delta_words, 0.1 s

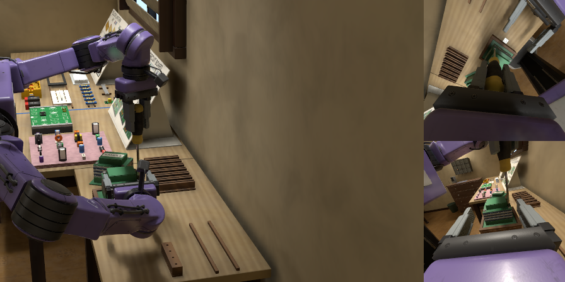R -195 669 1529, -27 0 96, 96 0 27, 94. L -178 558 1617, 0 100 0, -77 0 -63, 33. Base. Camera 1591, 1 35 94, 100 -2 0

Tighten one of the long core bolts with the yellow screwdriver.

R right 0 L right 1 up 4 ccw 6 close 33 B500500500
